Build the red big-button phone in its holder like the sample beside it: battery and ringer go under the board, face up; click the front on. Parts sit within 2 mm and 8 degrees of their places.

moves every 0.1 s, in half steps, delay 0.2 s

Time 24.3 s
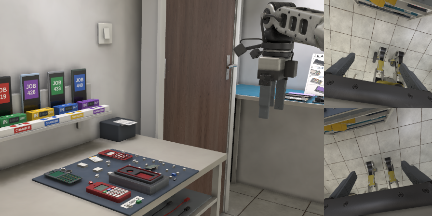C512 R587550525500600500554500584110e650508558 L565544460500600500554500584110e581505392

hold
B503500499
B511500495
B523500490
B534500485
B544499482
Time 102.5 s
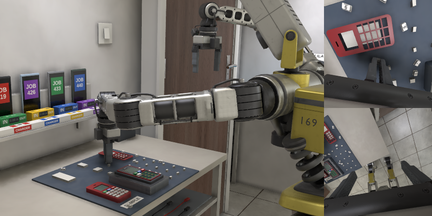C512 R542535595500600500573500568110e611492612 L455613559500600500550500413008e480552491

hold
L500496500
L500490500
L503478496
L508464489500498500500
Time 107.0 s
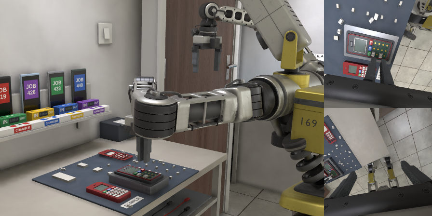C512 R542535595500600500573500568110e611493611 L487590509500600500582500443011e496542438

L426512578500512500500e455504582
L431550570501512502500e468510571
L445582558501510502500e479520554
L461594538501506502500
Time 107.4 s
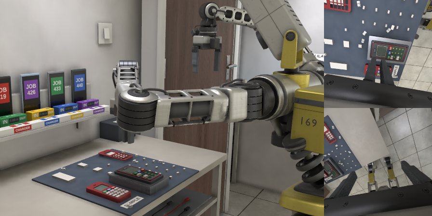C512 R542535595500600500573500568110e611493612 L474584524501600500578499437011e486542454

L477590521501504502500
L489574510
L496554505
L498534501
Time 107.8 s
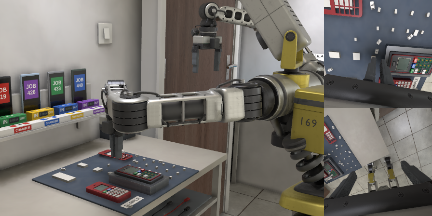C512 R542535595500600500573500569110e611493612 L465601533501600500574500433011e482547463

hold
hold
hold
L500506500500502500500
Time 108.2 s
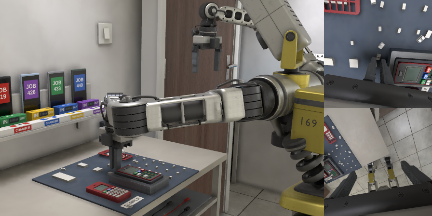C512 R542535595500600500573500569110e611493612 L464609534500600500574500433011e482550464

L500512500
L501514502
L500512500
L500510500
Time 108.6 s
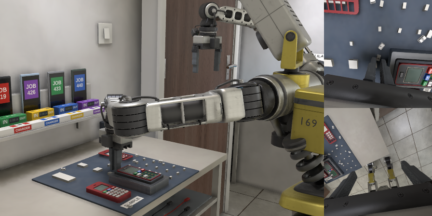C512 R542535595500600500573500569110e611493612 L464611534500600500573500432011e482550464

L500508500
hold
L500500500500500500497
hold
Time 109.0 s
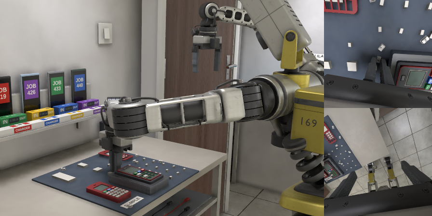C512 R542535595500600500573500569110e611493612 L464613534500600500573500432011e482551464

hold
L500500500500500500497
hold
hold
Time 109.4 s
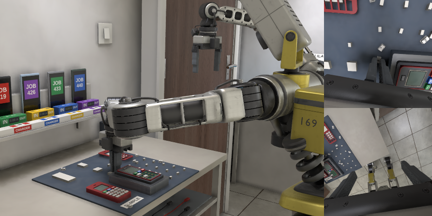C512 R542535595500600500573500569110e611493612 L464612534500600500573500432008e482551464

L500498500
L500492500
L500484500
L501470497
L504456495
L514438484500498500500
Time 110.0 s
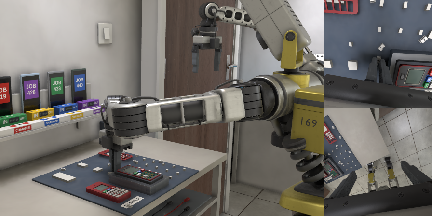C512 R542535595500600500573500568110e611493612 L464611534500600500573500432007e482550464

L525426471500494500500
L544430447500490500500
L561446427499488498500
L571476415499486498500
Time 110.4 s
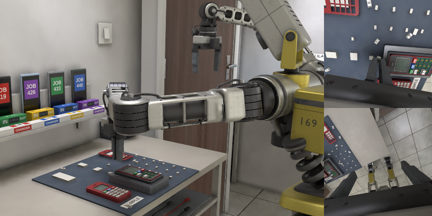C512 R542535595500600500573500568110e611493612 L467598530500600500575501433007e483547460

L571506415499484498500
L557534432499488498500
L539548454499492498500
L519546476
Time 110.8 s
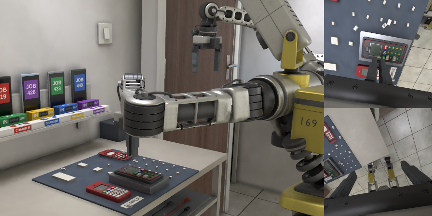C512 R542535595500600500573500569110e611493612 L481592514500600500581501441007e492543442

L509534491500498500500
L504520498
hold
hold
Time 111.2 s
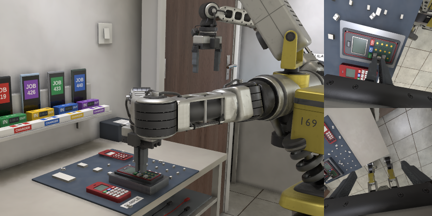C512 R542535595500600500573500568110e611493612 L487601507500600500583500445007e497542436

hold
L497502499
hold
L499504498
L500504500
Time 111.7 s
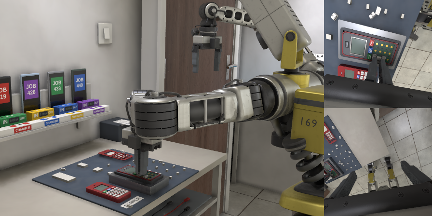C512 R542535595500600500573500568110e611493612 L486602507500600500583500445007e497542436

L503504501
L501504502
L500502500
hold
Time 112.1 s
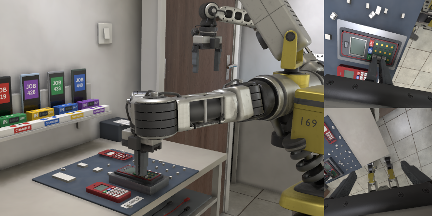C512 R542535595500600500573500568110e611493612 L487603507500600500583500445007e497542436

hold
hold
L500500500500500500504
hold
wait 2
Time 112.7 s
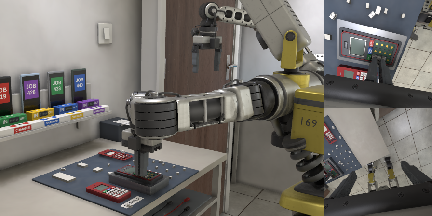C512 R542535595500600500573500568110e611493612 L487603507500600500583500445011e497542436

L500496500
L500490500
L503484510500506500504
L508478528500518500500
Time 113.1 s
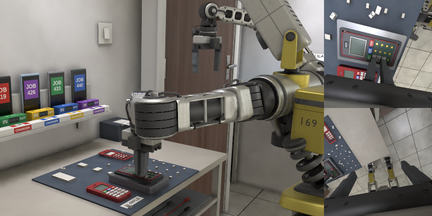C512 R542535595500600500573500569110e611493612 L487603507500600500583500445011e497542436

L514480552500532500500
L519486574500544500500
L523492590500554500500e445512588
L525496600500560500500
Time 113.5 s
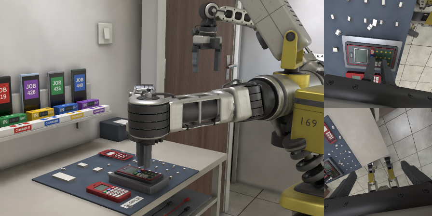C512 R542535595500600500573500568110e611493612 L489599515500600500573500431015e493543441

L526500604500564500500
L528508605500564500500
L528514605500564500500
L527520603500562500500
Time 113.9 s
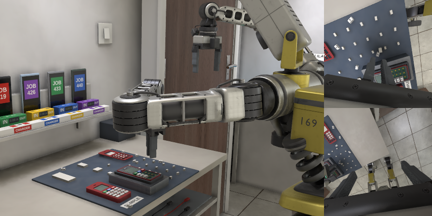C512 R542535595500600500573500568110e611493612 L493598534500600500541500409015e482547462

L524528592502556499500
L519534574503546501500
L514536552503532501500
L506534528500516500500
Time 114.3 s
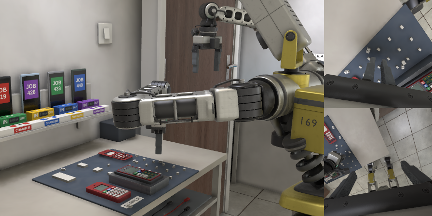C512 R542535595500600500573500568110e611493612 L500603557500600499492499400015e479551486

L502524512500506500500e501502511
hold
L500500500
hold
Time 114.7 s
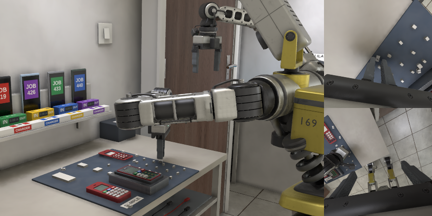C512 R542535595500600500573500569110e611493612 L501609563500600499481499402015e480553494

hold
L500506500
L500512500
L500516500
L500514500
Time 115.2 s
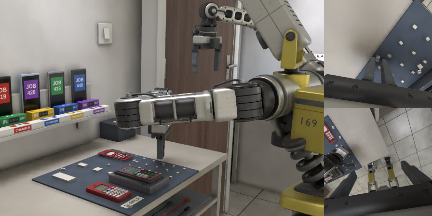C512 R542535595500600500573500569110e611493612 L501609563500600500481500402015e480553494

L500510500
L500506500
hold
L500500500500502500493
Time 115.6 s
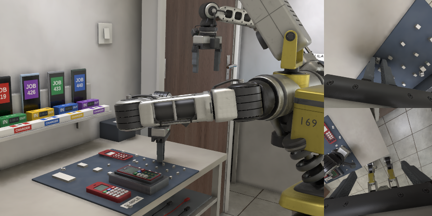C512 R542535595500600500573500568110e611493612 L501612563500600500481500402015e480554494

hold
hold
L500500500500500500497
hold
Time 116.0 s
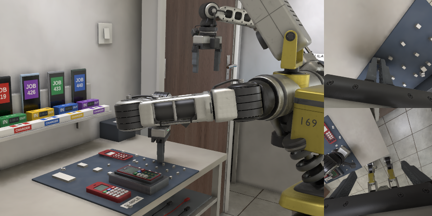C512 R542535595500600500573500568110e611493612 L501612563500600500480500402008e480554494

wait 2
L500494500
L502486499500498500500
L501474493500494500500
L498464483500488500500
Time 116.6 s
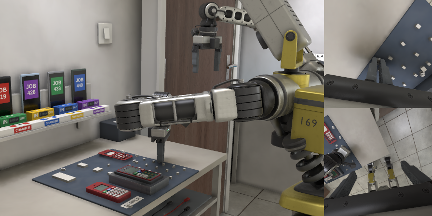C512 R542535595500600500573500568110e611493612 L501612563500600500480500402007e480554494

L497460461500474500500
L496462437500458500500
L494468415500444500500
L492474403500436500500
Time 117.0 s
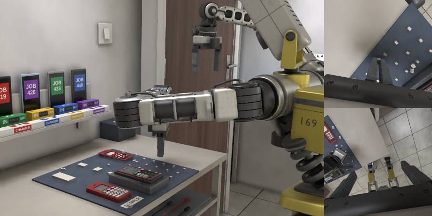C512 R542535595500600500573500569110e611493612 L501605559500600500490500400007e480552490

L491484398500432500500
L491492398499432498500
L493498402499434498500
L493502406497436499500
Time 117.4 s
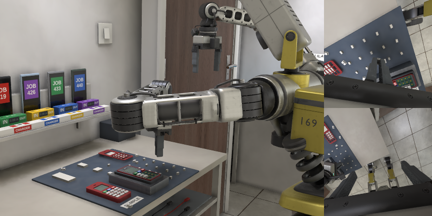C512 R542535595500600500573500569110e611493612 L499599539499600501535501406007e481548469

L493506418498444501500
L495510435500456500500
L496514454500470500500
L497516472499482498500
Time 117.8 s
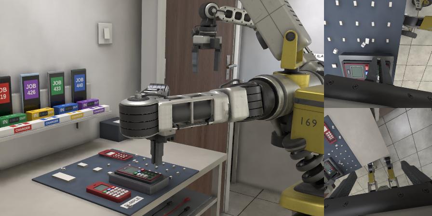C512 R542535595500600500573500568110e611493612 L498600519500600500573500432007e489545447

L499510489
L501504497498498501500
hold
L500500500500500500500
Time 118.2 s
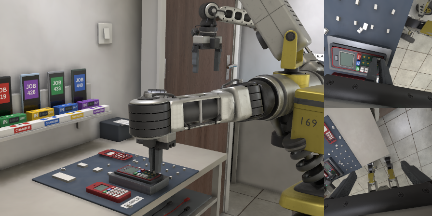C512 R542535595500600500573500568110e611493612 L497602512500600500583500444007e494544440

hold
hold
L497502499
hold
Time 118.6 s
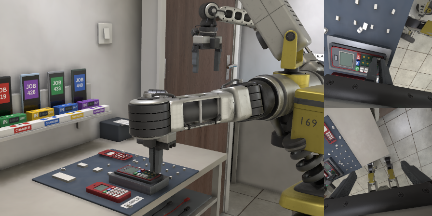C512 R542535595500600500573500568110e611493612 L497602512500600500583500445007e494544440

L499504498
L502504499
L503504501
L501502502
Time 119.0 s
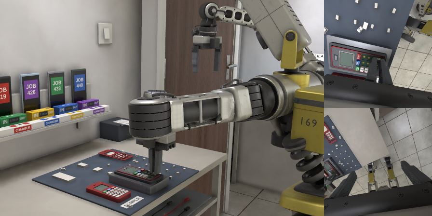C512 R542535595500600500573500569110e611493612 L497603512500600500583500445007e494544440

L500504500
L500504500
hold
hold
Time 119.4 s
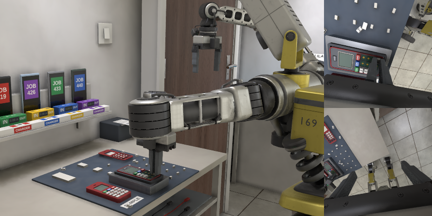C512 R542535595500600500573500569110e611493612 L497604512500600500583500445007e494544440

hold
L500500500500500500504
hold
hold
hold
